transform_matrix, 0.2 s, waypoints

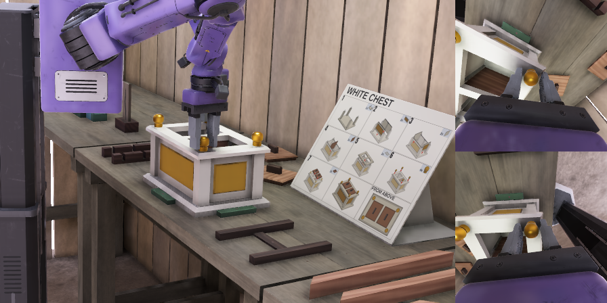R 314 -84 990, 0 0 -100, -87 -49 0, 37. L 355 202 991, 0 0 -100, 77 64 0, 37. Base. Camera 143 -1756 1417, 13 96 -26, 99 -12 5
right matrix: 0.491 -0.871 0.002 0.314 -0.871 -0.491 -0.003 -0.084 0.004 -0.001 -1.000 0.990; gripper: 0.037
left matrix: -0.641 0.767 0.003 0.355 0.767 0.641 -0.002 0.202 -0.004 0.001 -1.000 0.991; gripper: 0.037
base: 0.000 0.000 0.000

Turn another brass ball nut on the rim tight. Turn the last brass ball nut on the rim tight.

right matrix: 0.902 -0.432 0.004 0.314 -0.432 -0.902 -0.001 -0.085 0.004 -0.001 -1.000 0.990
left matrix: -0.970 0.244 0.004 0.354 0.244 0.970 0.000 0.203 -0.004 0.001 -1.000 0.991
